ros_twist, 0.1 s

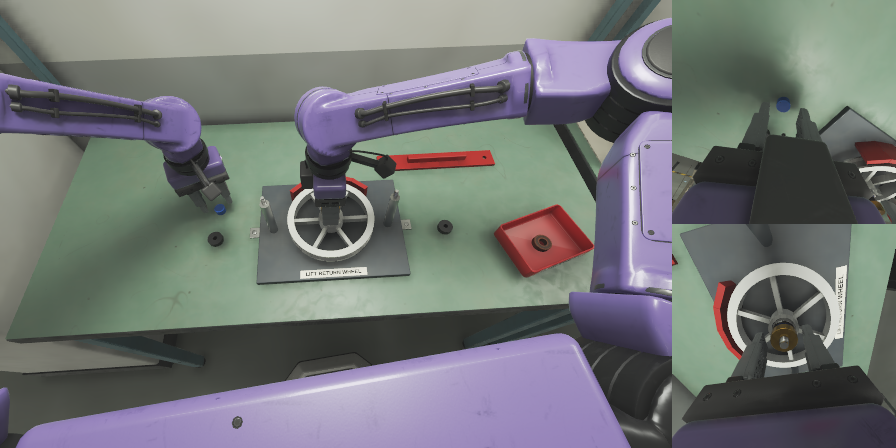R 431 -50 92, 0 0 -100, -99 12 0, 50. L 514 182 44, 0 0 -100, 29 -96 0, 40. Base. Head -9 61. Camera 115 -10 597, 48 -8 -87, -16 -99 0

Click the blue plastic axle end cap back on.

right_twist: {linear: {x: 0.002, y: 0.001, z: 0.003}, angular: {x: 0.00, y: 0.01, z: 2.22}}
right_gripper: {position: 0.050}
left_twist: {linear: {x: 0.000, y: 0.000, z: 0.000}, angular: {x: 0.00, y: 0.00, z: 0.00}}
left_gripper: {position: 0.040}
cmd_vel: {linear: {x: 0.000, y: 0.000}, angular: {z: 0.00}}
head: {pan: 0.00, tilt: 0.00}
